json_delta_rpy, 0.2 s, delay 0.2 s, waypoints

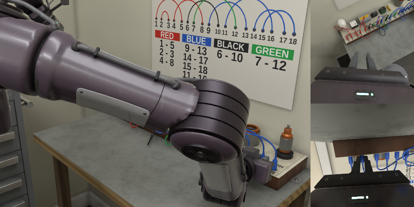R 692 -293 60, 96 14 -23, -14 99 0, 12. L 491 315 286, 52 -23 -82, -52 -85 -9, 24. Base. Camera -72 -684 512, 64 68 -34, 73 -68 0

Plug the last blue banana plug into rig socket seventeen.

{"right": {"position": {"x": 0.4, "y": 0.3, "z": -2.5}, "rotation": {"roll": 0.0, "pitch": 0.1, "yaw": 0.0}, "grip": 0.20}, "left": {"position": {"x": 3.8, "y": -1.2, "z": -1.4}, "rotation": {"roll": -0.3, "pitch": 0.0, "yaw": 0.0}}, "base": {"forward": -0.2, "left": 0.0, "turn_left": 0.0}}
